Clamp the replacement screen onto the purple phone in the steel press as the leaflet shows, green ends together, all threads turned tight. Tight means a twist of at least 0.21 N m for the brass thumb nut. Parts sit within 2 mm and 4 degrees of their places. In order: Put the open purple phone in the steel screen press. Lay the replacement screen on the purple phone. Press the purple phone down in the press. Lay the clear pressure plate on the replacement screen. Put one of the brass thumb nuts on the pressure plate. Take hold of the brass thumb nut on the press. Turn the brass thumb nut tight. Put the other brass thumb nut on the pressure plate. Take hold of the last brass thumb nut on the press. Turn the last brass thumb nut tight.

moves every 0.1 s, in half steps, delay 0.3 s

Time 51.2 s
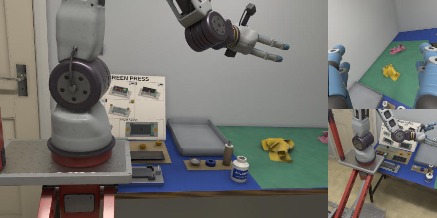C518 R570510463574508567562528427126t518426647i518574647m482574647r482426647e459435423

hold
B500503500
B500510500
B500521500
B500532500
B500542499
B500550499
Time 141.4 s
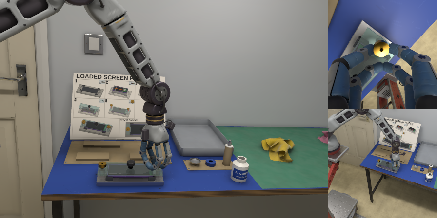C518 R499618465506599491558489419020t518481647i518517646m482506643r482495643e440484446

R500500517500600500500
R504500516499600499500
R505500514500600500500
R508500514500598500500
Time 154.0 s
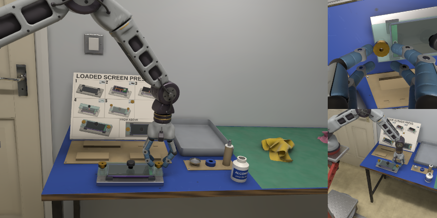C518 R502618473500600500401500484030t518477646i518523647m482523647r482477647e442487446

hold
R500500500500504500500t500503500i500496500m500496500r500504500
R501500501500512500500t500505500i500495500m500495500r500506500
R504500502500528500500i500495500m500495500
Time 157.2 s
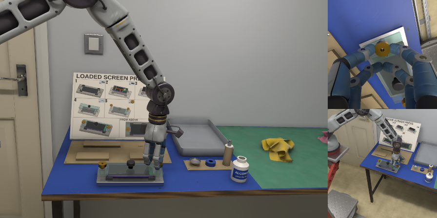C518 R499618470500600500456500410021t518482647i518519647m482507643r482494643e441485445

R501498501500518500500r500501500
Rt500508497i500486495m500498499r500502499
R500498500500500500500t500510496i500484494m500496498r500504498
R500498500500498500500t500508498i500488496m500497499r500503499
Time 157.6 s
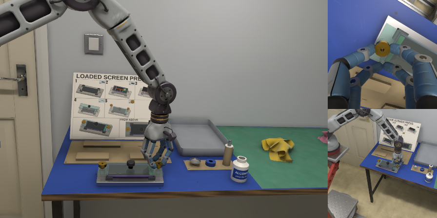C518 R501618472500600500418500443022t518482647i518519647m482508643r482493643e442486446

R499500499500486500500t500503499i500496499m500499500r500501500
R496498498500468500500t500499500i500501500m500501501r500499501
R492498494500434500500m500502500r500498500
R490500487500404500500t500499500i500501500m500502500r500498500
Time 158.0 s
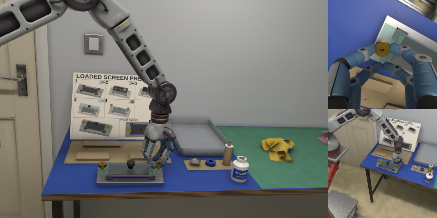C518 R501618472500600500419500441022t518481647i518519647m482507643r482494643e442486446

R492500483500388500500t500499500m500502500r500498500
R495500483500384500500t500497499i500502499m500504500r500496500
R498500483500384500500t500495499i500504499m500509501r500491501
R503500483501384501500t500497500i500503499m500510502r500489502
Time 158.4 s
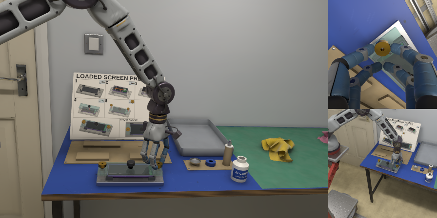C518 R499618470500600500459500409026t518479647i518522648m482509643r482492643e441485445

R507500482501384501500t500500501i500501500m500509503r500490503
R510500485500384500500t500501500i500499500m500506502r500493502
R513500488500384500500t500501500m500504501
R516500490500384500500
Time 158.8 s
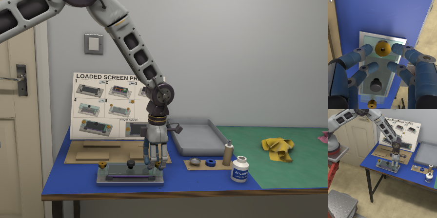C518 R499618466500600500551500414033t518476647i518524647m482519645r482481645e442484443

R516500493500386500500
R517500498500386500500r500499500
R518500502501384501500
R518500505501384501500
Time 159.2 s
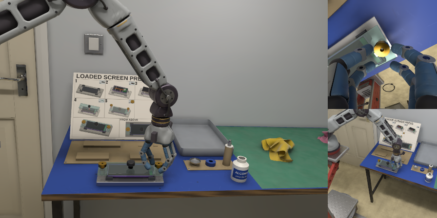C518 R502618464500600500598500481031t518477647i518523647m482522646r482478646e443485441

R515502507500384500500
R514500512500384500500
R511500514500384500500
R508500517500384500500
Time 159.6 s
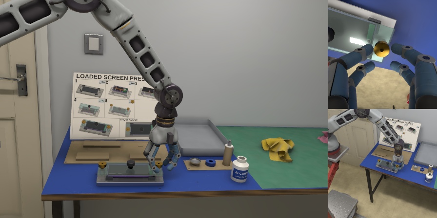C518 R506618464500600500586500552031t518477647i518523647m482523646r482477646e444487441

R502502517500384500500
R501500518501384501500
R497500517501384501500
R493500515500384500500
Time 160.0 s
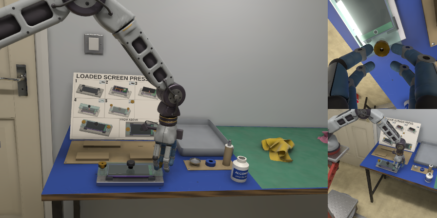C518 R508618468500600499507501600031t518477647i518523647m482523646r482477646e445489443

R490500515501386499500
R487500512500386500500
R484500510500384500500
R484500507500386500500
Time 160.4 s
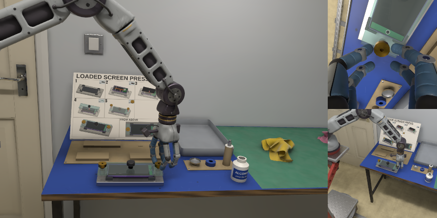C518 R506618471500600500430500571031t518477647i518523647m482523646r482477646e444489445

R484498501501398501500
R486500500501416501500
R493500498500450500500
hold
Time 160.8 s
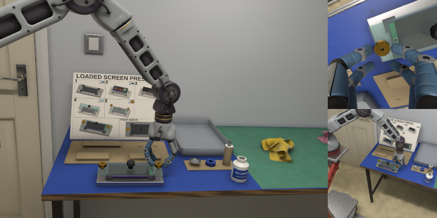C518 R503618473500600500400500499031t518477647i518523647m482523646r482477646e442488446

hold
R500500500500500500500
hold
Rt500502500i500498500m500499500r500501500
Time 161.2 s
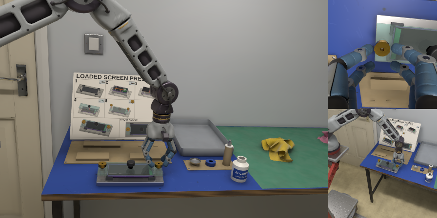C518 R502618473500600500403500476031t518477647i518523647m482523646r482477646e442487446

R500500500500506500500t500505500i500495500m500496500r500504500
R501500499500512500500t500505500i500495500
R506500500500528500500t500503500i500495500m500496500r500504500
R508500500500550500500t500500499i500500499m500496500r500504500
R513500499500580500500t500506498i500493498m500495499r500505499
R516500496500606500500t500513496i500483494m500486495r500514495
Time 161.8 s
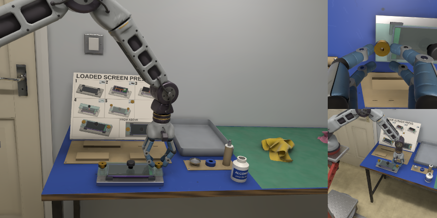C518 R503618473500600500401500487025t518480647i518520647m482519646r482481646e442488446

R517500492500620500500t500519493i500475489m500479490r500522490
R514500489500622500500t500519492i500473488m500480490r500520490
R513500488500622500500t500520492i500472488
R509500483499624499500t500519492i500473489m500489495r500511495
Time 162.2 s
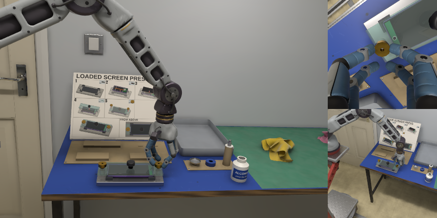C518 R506618472500600500416500554021t518482647i518519646m482507642r482493642e444489445

R505500482499624499500i500475489
R500500483500622500500t500518493i500475490m500490496r500510496
R498500483500622500500t500517493i500476490m500491496r500509496
R492500483500624500500t501516494i500477491m500492497r500508497
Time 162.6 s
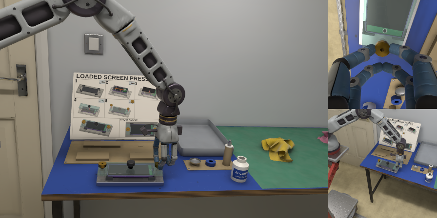C518 R508618468501600500490500600020t518482647i518518646m482506642r482494642e445489444

R489500486500624500500t501515494i500479492m500493497r500507497
R486500488500622500500i500480492m500494497r500506497
R483500491500622500500t500514495i500481493m500495498r500505498
R482500495500622500500t500513495i500482493m500496498r500504498
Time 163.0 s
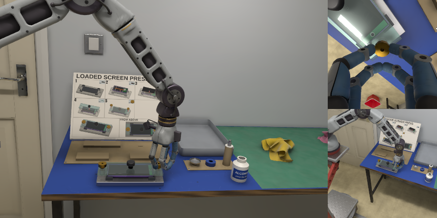C518 R506618465500600500572500570020t518482647i518518647m482506642r482494642e444488442

R480500500500624500500
R482500504500624500500i500483494m500497499r500503499
R483500508499622501500t500512496
R484500512499622501500
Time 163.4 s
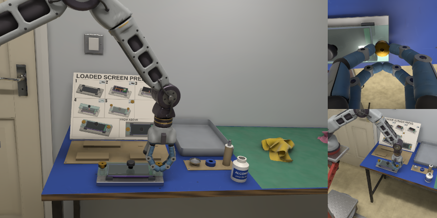C518 R503618463500600500599500488021t518482647i518518647m482506642r482494643e443485441

R487500515500622500500m500497499
R491500517500624500500i500484494m500498499r500502499
R495500518500624500500t500510496i500485494m500499499r500501499
R498502518499622499500i500486495
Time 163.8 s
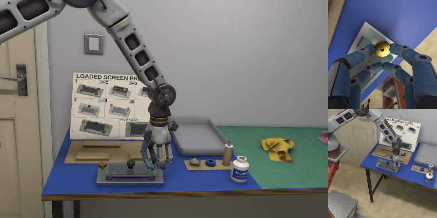C518 R499618466500600500553500415021t518482647i518519647m482507643r482494643e442484443

R504500518499622499500t500509497m500501500r500500499
R507500519500620500500t500511497i500485495m500499500r500501500
R508500514500606500500t500512496i500482494m500496499r500504499
R508500509500586500500t500513495i500481493m500495498r500505498
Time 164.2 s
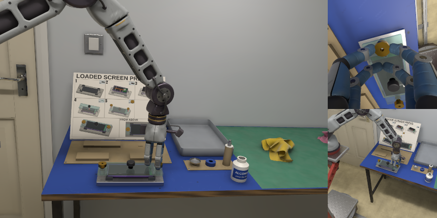C518 R499618470500600500466500406021t518482647i518519647m482507643r482493643e441485445

R506502506500552500500t500512496i500483494m500497499r500503499
Rt500510496i500486495m500499500r500501500
R500500500t500509497i500487496m500501501r500499501
Rt500508497i500489496m500502501r500498501
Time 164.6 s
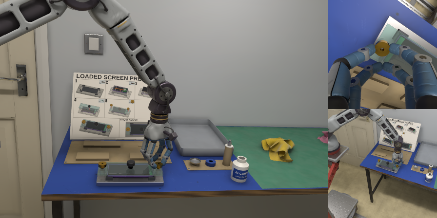C518 R501618472500600500418500443021t518482647i518519647m482507643r482494643e442486446

R500500500500498500500t500506498i500492497
R499502499500486500500t500502499i500497499m500500499r500500499
R494502497500468500500t500499500i500499500
R490500493500434500500i500501500
R490500487501404501500t500499500m500501500r500499500
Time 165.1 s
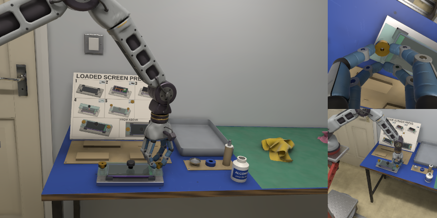C518 R501618472500600500418500442022t518482647i518519647m482508644r482492644e442486446

R493500484501388501500i500501500
R495500483500384500500t500498500i500502500m500504501r500496501
R498500483500384500500t500496500i500505500m500510502r500490502
R503498483500384500500t500497499i500504499m500511502r500489502
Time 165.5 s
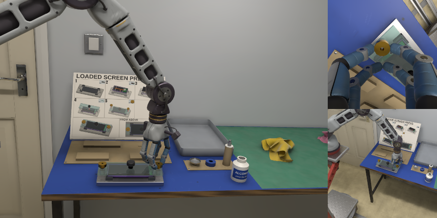C518 R499618470500600500459500409026t518479648i518521647m482508643r482492643e441485445

R509500483500384500500t500499499i500501499m500510502r500490502
R510500485500384500500m500507502r500493502
R513500488501386501500
R516500490501384501500i500499500
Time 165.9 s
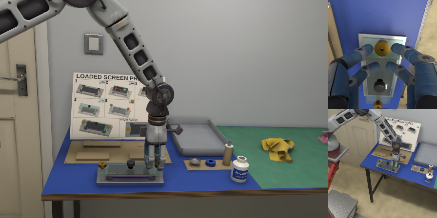C518 R499618466500600500542500409033t518476647i518525647m482517645r482483645e442484443

R517500495500384500500
R517500498500384500500r500499500
R517500500500384500500
R517500503500384500500
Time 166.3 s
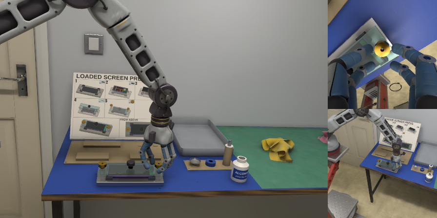C518 R502618464500600500596500471031t518477647i518524646m482522646r482478646e443486441

R515500507500384500500
R514500512501384501500
R511502514501384501500
R508500517500386500500
